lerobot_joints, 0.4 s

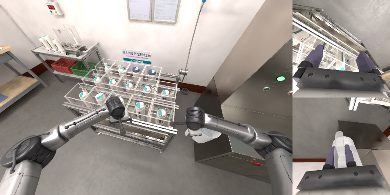R joints 48 57 -59 129 64 -115 160, 379 -307 1085, -4 -29 -96, 99 -14 0, 22. L joints 70 27 -80 98 72 -93 69, 512 82 1071, 0 0 -100, 0 100 0, 94. Torso joints 492. Base. Head -11 52. Camera 234 -14 1635, 61 -12 -78, -19 -98 0
{"right_j1.pos": 48.0, "right_j2.pos": 57.1, "right_j3.pos": -58.7, "right_j4.pos": 129.0, "right_j5.pos": 63.9, "right_j6.pos": -115.1, "right_j7.pos": 160.3, "right_grip.pos": 23, "left_j1.pos": 70.0, "left_j2.pos": 26.8, "left_j3.pos": -79.9, "left_j4.pos": 97.9, "left_j5.pos": 72.4, "left_j6.pos": -93.2, "left_j7.pos": 69.1, "left_grip.pos": 100, "t1.pos": 492.2, "forward.pos": 0.0, "left.pos": 0.0, "turn_left.pos": 0.0, "pan.pos": -10.9, "tilt.pos": 51.5}

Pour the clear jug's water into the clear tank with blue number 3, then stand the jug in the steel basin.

{"right_j1.pos": 48.4, "right_j2.pos": 56.7, "right_j3.pos": -58.9, "right_j4.pos": 128.9, "right_j5.pos": 63.8, "right_j6.pos": -116.1, "right_j7.pos": 160.5, "right_grip.pos": 0, "left_j1.pos": 70.0, "left_j2.pos": 26.8, "left_j3.pos": -79.9, "left_j4.pos": 97.9, "left_j5.pos": 72.5, "left_j6.pos": -93.1, "left_j7.pos": 69.0, "left_grip.pos": 100, "t1.pos": 492.4, "forward.pos": 50.7, "left.pos": 104.7, "turn_left.pos": 0.0, "pan.pos": -10.9, "tilt.pos": 51.5}
